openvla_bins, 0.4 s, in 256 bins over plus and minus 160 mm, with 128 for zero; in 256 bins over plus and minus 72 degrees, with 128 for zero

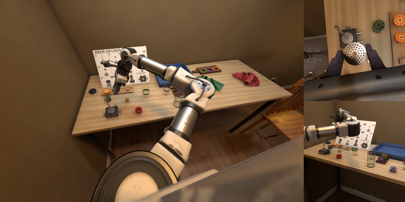R -221 -71 614, -49 67 55, -30 -72 62, 49. Camera 598, 0 -66 -75

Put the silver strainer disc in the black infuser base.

125 141 99 128 128 128 104
